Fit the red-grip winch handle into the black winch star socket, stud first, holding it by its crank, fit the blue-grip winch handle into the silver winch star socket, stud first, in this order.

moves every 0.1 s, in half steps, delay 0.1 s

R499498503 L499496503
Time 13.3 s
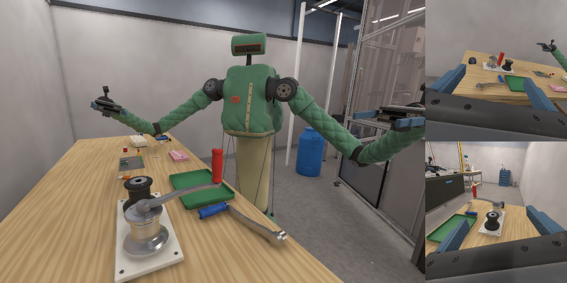C515 R389519460557507418423470444110e392569614 L613519381402507479479496598110e700583493

R499494503 L501494502
R499484503e500490491 L501484502e499486494
R502472504e501476493 L500470504e498472496
R502460504e501464493 L500460504e498460496
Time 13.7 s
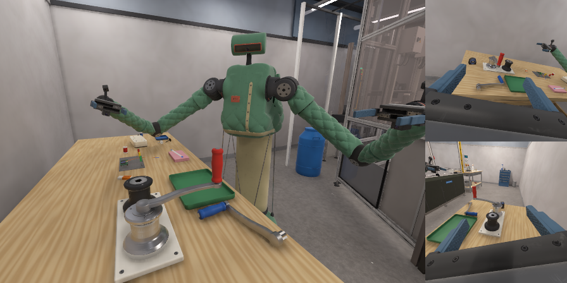C515 R389517460557507418423470444110e392568614 L613516381402507479479496598110e700582492

R500450504e500458491 L502450504e501454493
R499444503e496454488 L501444502e501450488
R499452503e499458489 L499452503e500454491
R499454503e500458491 L499454503e501454493
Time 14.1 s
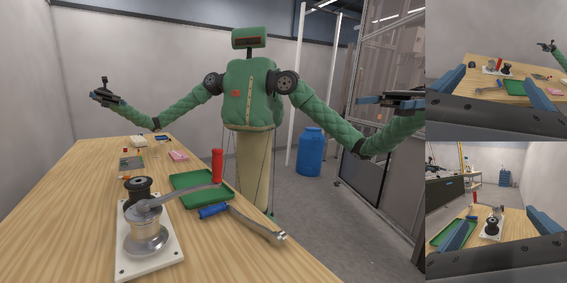C515 R389506460557507418423470444110e392559614 L613506381402507479479496598110e701573492

R499458503e500460491 L499456503e499456494
R499458503e500462491 L499458503e499458494
R501456502e502462490 L499456503e499458494
R502458504e502462490 L502456504e499458494
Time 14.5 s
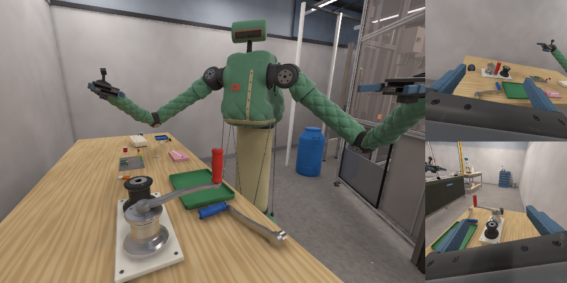C515 R389497460557507418423470444110e392550614 L613497381402507479479496598110e701563492

R500458504e501462493 L502456504e499456494
R499460503e500462491 L499458503e499458494
R499458503e500462491 L499458503e498458492
R499458503e502462490 L499458503e497458495
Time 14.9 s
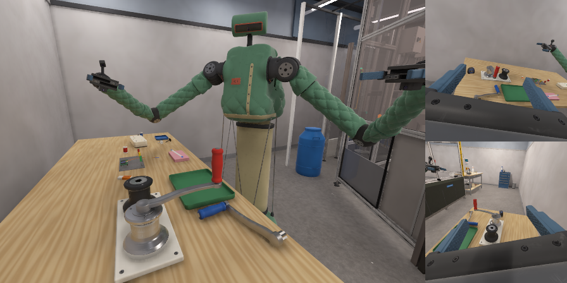C515 R389489460557508418423470444110e392541614 L613488381402507479479496598110e701555492

R500458504e502462490 L499458503e497456495
R502458504e503460492 L502458504e497456495
R501470502e503466494 L502468504e496464497
R499482503e503480492 L500480504e496476497
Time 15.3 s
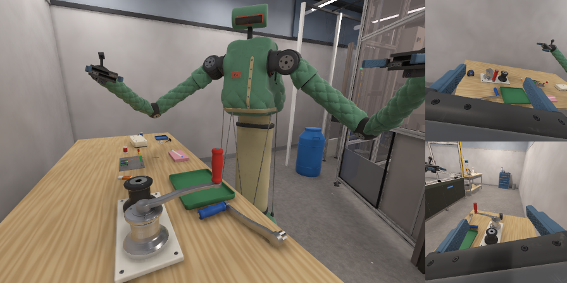C515 R389480460557507418423470444110e392530614 L613479381402507479479496598110e700544493

L499492503
hold
hold
hold
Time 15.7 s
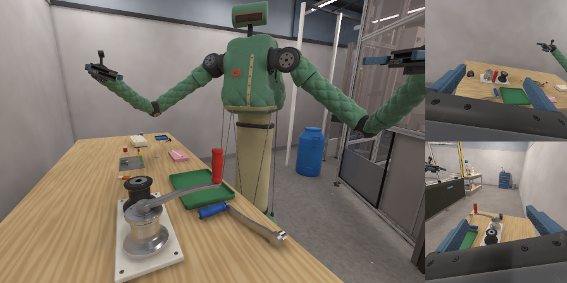C515 R389479460557507418423470444110e392529614 L613479381402507479479496598110e700543493

hold
R507502501500502496460 L498500505497502499460
R516512496502504490460 L494504505493506499460
R526526489503506485460 L489508508488512499460
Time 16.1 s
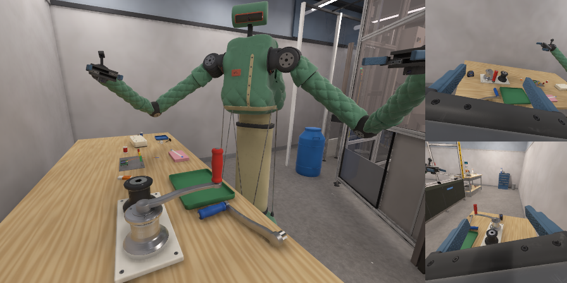C515 R390480460556506418422472444095e393530614 L613479381402507480480497598110e700543493

R538538482504508478460 L484514508483518498500
R549548477506510472472 L481520510479524495460
R554558474506512468500 L479522511477526494472
R556558473505512466500 L477524512476526497500
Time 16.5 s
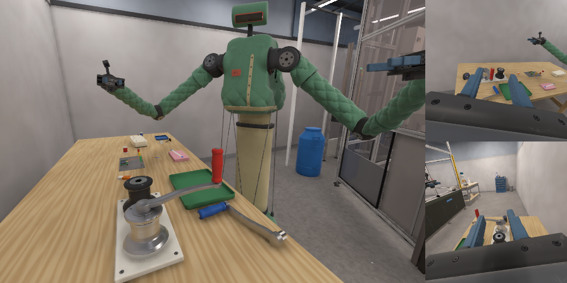C515 R399490455551500414415489449042e397536616 L609483382400508494495511599042e696545489

R556560473506512465500 L477524512475526495500
R556558473507512467500 L477524512475526495500
R554558474507512467500 L478526514475526495500
R554558474505512466500 L478526514475528495500
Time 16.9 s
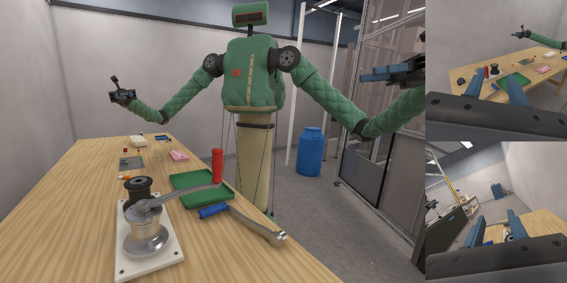C515 R412503448542492410411514457042e405545617 L604490384401511512515530594042e692545483

R553560472505514466500 L479524511475528495500
R555562471506514465500 L479526511475526495500
R554560474507512467500 L479526511477526494500
R553558477507512467500 L479524511477526494500
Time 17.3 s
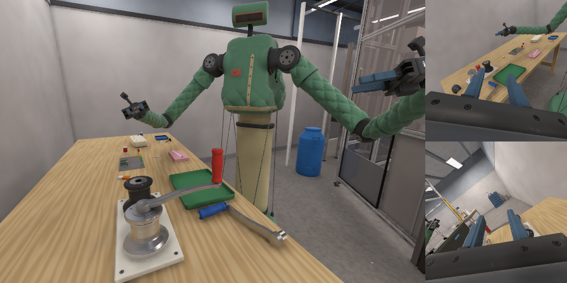C515 R425519440529487405415542468042e412553616 L599497386407520531537547580042e687544475

R554560474506512465500 L479524511475526495500
R551556469506512468500 L479526511475526495500
R553552463506512465500 L479528511475526495500e495476464
R545544461507512467500 L480526508475526495500e514460466
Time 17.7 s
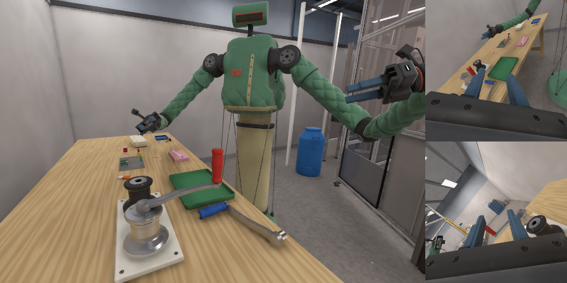C515 R436530433518485403425562477042e409550613 L595503388414528543551558564042e685542470

R544540454507512467500 L481528508475526495500e520450465
R547534448507512467500 L482526509475526495500e519448463
R547528444507512467500 L482526509475526495500e514450463
R546526442509512466500 L482526509475526495500e509450461
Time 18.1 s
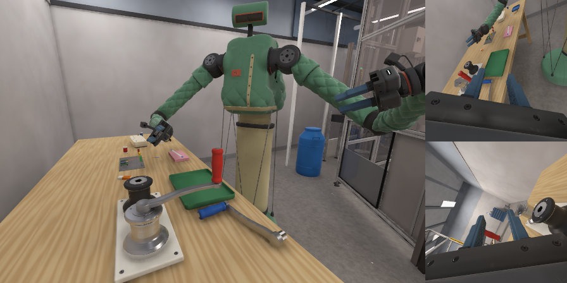C515 R446539422505487401442580487042e403545599 L591510389425540553564566540042e689533464

R545526440509512466500 L481528508475526495500e504452464
R545528440507512467500 L481528508475526495500e499456464
R544528443507512467500 L481526508476524497500e497460463
R547528444506514465500 L481526508475526495500e493464465
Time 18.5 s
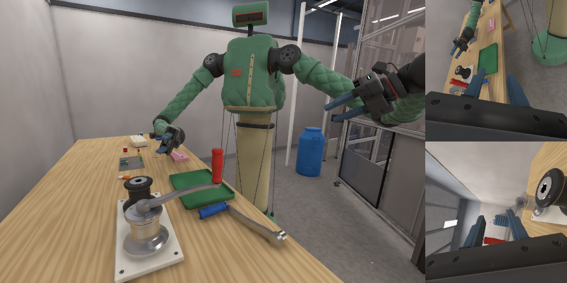C515 R457547407492494400467594497042e415553579 L586518390440554558572569511042e693519456

R546528442506514465500 L481526508475526495500e488466464
R545528444507512467500 L482526505475524495500e485472467
R547528444507512467500 L482528505475526495500e478486471
R546528442507512467500 L480526506475526495500e475488470
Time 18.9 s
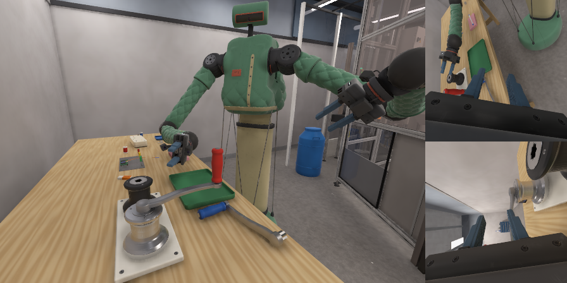C515 R466553395483502401489599504042e426560568 L583524390452566558574566486042e693513451

R544530443507512467500 L480526506475526495500e479486473
R537526442507512469500 L481526503475526495500e475492475
R529522439505510475500 L481526503476524497500e476492476
R517516442502506483500 L481526503476524497500e481486476
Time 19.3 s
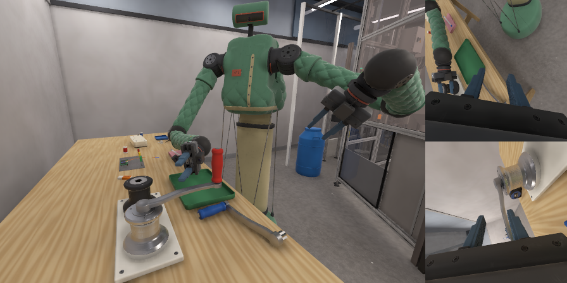C515 R476560381476511404514599508042e443565554 L579531391466577553570559460042e690509446

R504512448503504489500 L481526503473526496500e477494478
R497506463502502495500 L480526504473528496500
R495500478 L479526502475526495500
R498498492 L481522503478522496500
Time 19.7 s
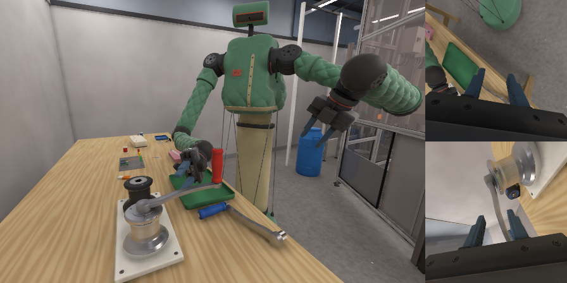C515 R477563370475515404521597509042e451565544 L575538390478588543561547436042e687507443

L488518502480518497500
L492510502486514499500
R499496503 L494504501493510499500
L496502502497504499500
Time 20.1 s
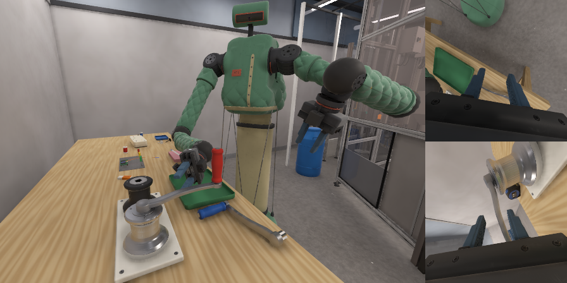C515 R477563369475515404521597509042e451564542 L572542390485593534552537423042e684509441

hold
hold
hold
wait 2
R498494505 L498494505
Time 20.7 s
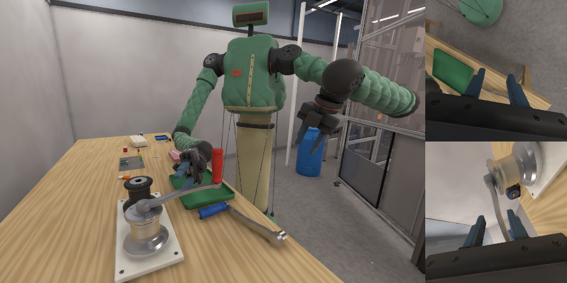C515 R477563369475515404521597509042e451564542 L572542390485593534552536423042e684509441

R498492505 L499492507
hold
hold
R498498501
R495502491
